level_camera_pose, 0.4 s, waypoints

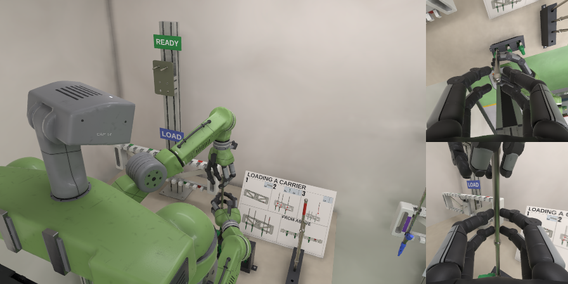R 52 734 938, -15 -1 99, 99 -1 15, 5, tips 18 -10 146, 18 11 146, -18 11 146, -18 -11 146. L 40 646 930, 0 100 0, 75 0 -66, 19, tips 19 17 147, 18 -18 146, -18 -17 146, -18 17 146. Base. Camera 1056, 1 46 89, 100 -2 0
R513683484485499599599499515005t500500500i500500500m500500500r500500500 L510662482500600500575500434019t500500500i500500500m500500500r500500500 B500500500

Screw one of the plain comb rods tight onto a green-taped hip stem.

R513684484485500599599499515000t500515493i500480490m500482491r500519491 L510662482500600500575500433012t500495500i500504500m500504500r500496500
